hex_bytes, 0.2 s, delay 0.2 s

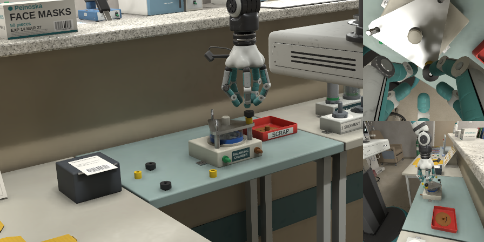R 150 374 1548, 0 100 0, 96 0 27, 36, tips 0 -26 147, 26 -9 146, 16 21 146, -15 21 146, -25 -8 146. Base. Camera 532, -2 26 96, 100 6 0

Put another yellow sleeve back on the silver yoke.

78666780E80B8103F8C49800800800800800800800800800800800800800800800800800800
